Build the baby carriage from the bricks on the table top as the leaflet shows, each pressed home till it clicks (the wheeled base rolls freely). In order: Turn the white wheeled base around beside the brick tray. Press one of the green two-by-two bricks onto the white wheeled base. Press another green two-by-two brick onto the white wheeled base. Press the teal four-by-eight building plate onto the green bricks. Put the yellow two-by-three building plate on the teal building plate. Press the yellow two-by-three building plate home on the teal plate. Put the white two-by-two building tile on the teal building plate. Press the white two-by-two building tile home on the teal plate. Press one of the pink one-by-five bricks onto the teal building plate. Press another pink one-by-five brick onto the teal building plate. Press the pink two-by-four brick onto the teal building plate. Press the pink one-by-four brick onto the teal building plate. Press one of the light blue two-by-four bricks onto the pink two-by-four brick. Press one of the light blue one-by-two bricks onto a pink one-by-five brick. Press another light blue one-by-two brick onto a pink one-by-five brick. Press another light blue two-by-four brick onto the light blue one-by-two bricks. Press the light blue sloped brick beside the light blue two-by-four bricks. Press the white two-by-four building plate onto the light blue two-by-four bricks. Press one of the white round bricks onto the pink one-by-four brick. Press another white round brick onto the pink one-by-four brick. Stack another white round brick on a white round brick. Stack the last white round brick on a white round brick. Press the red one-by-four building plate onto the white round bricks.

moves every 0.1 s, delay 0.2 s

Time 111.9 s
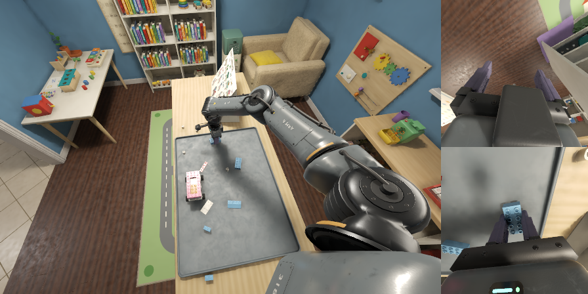C558 R489696389500600500468500595030e537580351 L401683119500600500558500582094e433546107 E445558

R474467439499506500500
R474478438499506499500
R474488438499506499500
R474496440500506500500
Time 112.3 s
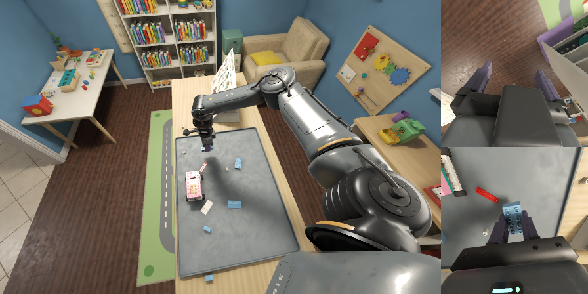C558 R478680364499600500476500597030e540573352 L401683119500600500558500582094e433546107 E445558

R478501446500505500500
R482502455499504500500e475503492
R488503471499503500500
R494504486
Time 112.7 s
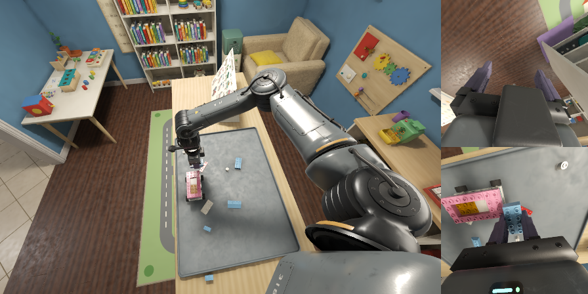C558 R468679339500600500484500599030e530574349 L401683119500600500558500582094e433546107 E445558

R498503495
R499501499500500500500
hold
hold
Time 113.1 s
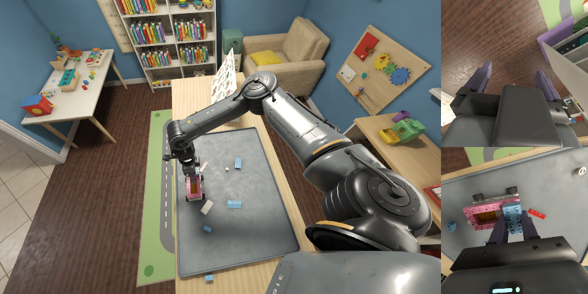C558 R465680333500600500486500599030e528575348 L401683119500600500558500582094e433546107 E445558

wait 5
R500502500
R500504500
hold
R500502500
